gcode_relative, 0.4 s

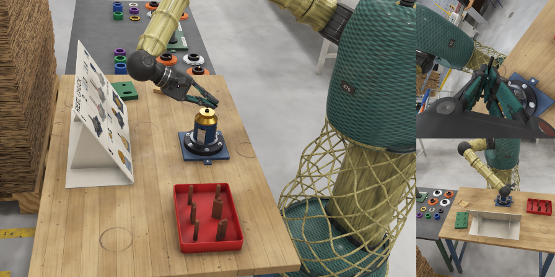R 662 -108 203, -81 34 -48, 54 11 -83, 5. Camera 1306 866 906, -45 -67 -58, -86 50 10

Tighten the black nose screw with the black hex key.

G91 G1 X-0.9 Y0.0 Z-7.2 A-0.4 B0.7 C0.3 S0.0
